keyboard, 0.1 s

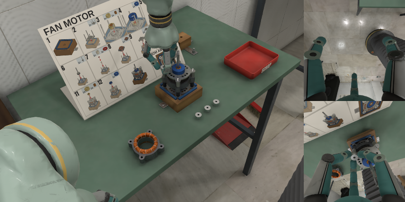R -6 549 668, 0 100 0, 97 0 -24, 19, tips 0 -17 146, 14 10 146, -17 7 146. L -127 444 124, 0 100 0, 35 0 94, 142, tips 0 82 147, 71 -41 147, -71 -41 147. Base. Camera 676, -5 72 69, 100 7 0

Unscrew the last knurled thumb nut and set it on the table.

R> e2 x18 index -1 -1 0 middle 1 -1 0
